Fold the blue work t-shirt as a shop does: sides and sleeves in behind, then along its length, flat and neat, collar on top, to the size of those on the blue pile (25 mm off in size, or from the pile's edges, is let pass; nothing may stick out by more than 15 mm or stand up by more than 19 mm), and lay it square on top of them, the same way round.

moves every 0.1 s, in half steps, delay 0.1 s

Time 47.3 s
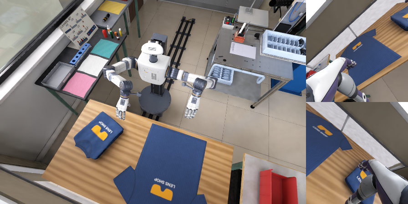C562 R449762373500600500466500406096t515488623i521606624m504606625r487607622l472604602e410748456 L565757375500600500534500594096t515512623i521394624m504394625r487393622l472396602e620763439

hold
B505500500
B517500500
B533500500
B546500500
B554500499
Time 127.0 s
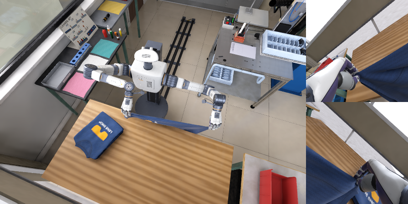C562 R455777373496597475484475405000t508553618i518556625m503563627r488554622l472555609e383727438 L608778346495597475516526595000t515449620i518439626m504444624r488448622l472446609e624793440

R516520471 L514518461500502498500
R516518471500504500500 L512520462500502500500
R512518472 L510520462498502500500
R507518470 L506520463498502500500
R504520471 L502520463
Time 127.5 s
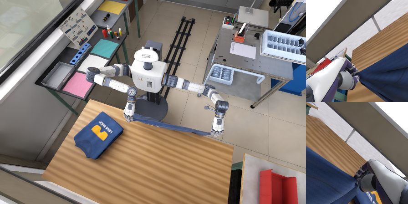C562 R458782366495597475482475405000t508553618i518556625m503563627r488554622l472555609e388727433 L611782337495597475518526595000t515449620i518439626m504444624r488448622l472446609e624791438

R503520469 L500518462500502498500
R503520467 L500520462
R500520464 L500520462499500496500
R498522464498500498500e508512485 L500522462
R498520462 L498520462
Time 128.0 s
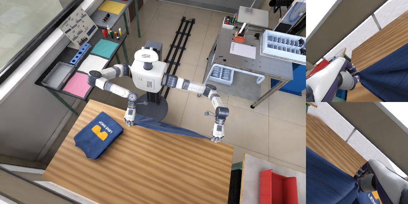C562 R459787358495597475482475405000t508553618i518556625m503563627r488554622l472555609e390732428 L611787328496597475519525595000t515449620i518439626m504444624r488448622l472446609e624786434

R496520462 L498520462498500498500
R496520460 L496520462
R493522459 L494522462500500498500
R491520459 L494520462500498498500
R489520459500500498500 L492520463499498496500
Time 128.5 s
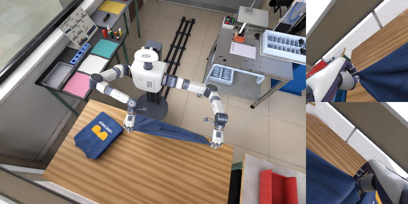C562 R458792348496597475482474405000t508553618i518556625m503563627r488554622l472555609e392736423 L610793318498597474519525595000t515449620i518439626m504444624r488448622l472446609e623781430

R490518461e504516489 L490518463
R488518461e506514489 L490518465
R488516463e504514489 L491516467498500498500
R488516463e502518489 L489516467497500496500
R488518463498500498500e502518489 L487518468
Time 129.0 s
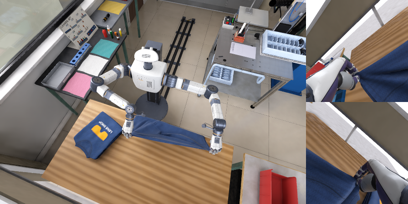C562 R455797337497597475481474405000t508552618i518556625m503563627r488554622l472555609e393741420 L607798308500596474519526595000t515449620i518439626m504444624r488448622l472446609e621775423

R488518463 L487516468497498496500
R486516464 L487516468
R486516464500498498500 L489516469499498496500
R486516462 L487516468
R486516462 L487516468497500496500
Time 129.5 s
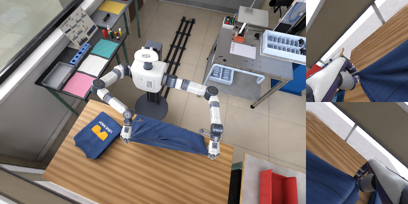C562 R452801328498597474482474405000t508552618i518557625m503563627r488554622l472555609e394745417 L604802301503596473519526595000t515449620i518439626m504444624r488448622l472446609e619771418

R486516462498500500500 L487516470
R488514461e509514491 L489514469497498496500
R486514462498498498500e509512491 L489514469
R486512464 L489514469497498496500
R487514468 L488514474
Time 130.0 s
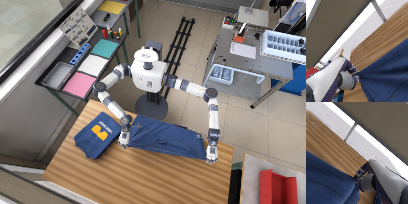C562 R449805319499596473483474405000t508552618i518557625m503563627r488554622l472555609e396750415 L601806292506596472519527594000t515449620i518439626m504444624r488448622l472446609e616767411

R489512469 L490510477
R490508473498500500500 L491510479500500498500
R492506477 L493508481
R493506481498500498500 L494506485500498498500
R493506483 L496504488
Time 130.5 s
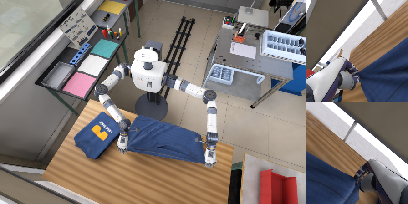C562 R446808312499596473483473405000t508552618i518557625m503563627r488554622l472555609e398754412 L599808287507595471519527594000t515449620i518439626m504444624r488448622l472446609e612765405

R494504487 L496504490500500498500
R497502492 L497504494
R499500494 L499502496
R500500498
hold
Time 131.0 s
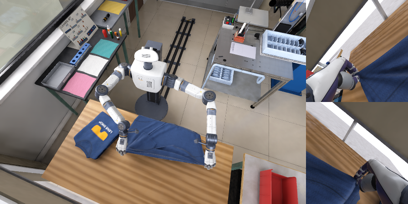C562 R445809309500596472483473405000t508552618i518557625m503563627r488554622l472555609e399755411 L598809285508595471519527594000t515449620i518439626m504444624r488448622l472446609e610765403

hold
hold
hold
hold
hold
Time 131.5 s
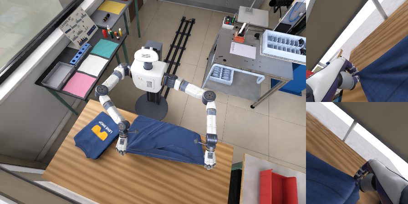C562 R445809309500596472483473405000t508552618i518557625m503563627r488554622l472555609e399755411 L598809285508595471519527594000t515449620i518439626m504444624r488448622l472446609e610765403

hold
hold
hold
hold
hold
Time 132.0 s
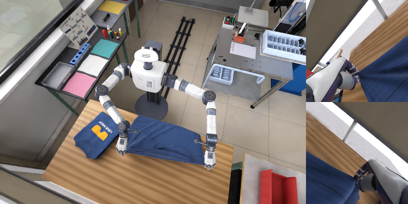C562 R445809309500596472483473405000t508552618i518557625m503563627r488554622l472555609e399755411 L598809285508595471519527594000t515449620i518439626m504444624r488448622l472446609e610765403

hold
hold
hold
R500500498 L498500498
R497502496 L497500496
R497502494498498500500 L497502492498500500500
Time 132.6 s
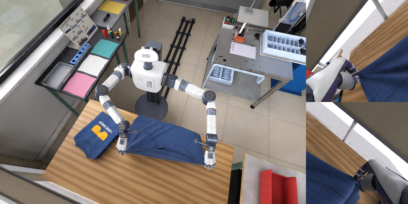C562 R445809309500596472483473405000t508552618i518557625m503563627r488554622l472555609e399755411 L598809285508595471519527594000t515449620i518439626m504444624r488448622l472446609e610765403

R496504490496498501500 L496504490496498499500
R494504487 L496506486496498499500
R494506485496500501500 L493506483496498501500
R491508481494500501500 L493508479494498501500
R491510481494498499500e504506497 L490508477494498499500
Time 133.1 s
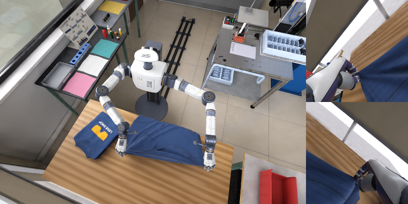C562 R444809306500595470484470406000t508552618i518557625m503563627r488554622l472555609e399757411 L597810282509595469518530594000t515449620i518439626m504444624r488448622l472446609e609765401

R491510479494498499500 L490510475494498499500
R490508477492498501500 L490508473494496499500
R490510475492498501500 L492508473492496499500
R490508475492498501500 L492510473492498499500
R490508477492500501500 L490510473492498499500
